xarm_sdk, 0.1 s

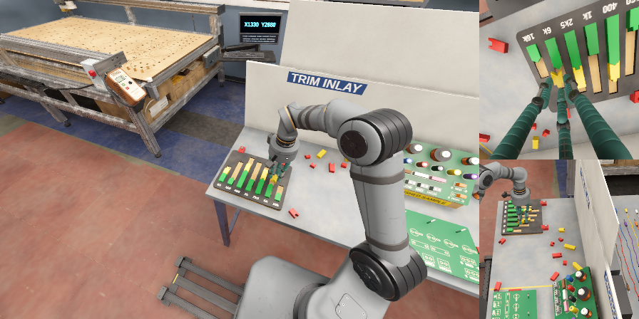R 476 207 55, -1 0 -100, -41 91 1, 27. Base. Camera 12 197 680, 60 23 -77, 35 -94 0
arm.set_servo_cartesian([475.6, 207.0, 54.9, 179.6, -0.4, -155.9])
arm.set_gripper_position(178)
base.move(0.0, 0.0, 0.0)

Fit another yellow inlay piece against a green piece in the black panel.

arm.set_servo_cartesian([474.1, 214.0, 49.6, 179.2, -0.3, -152.4])
arm.set_gripper_position(159)
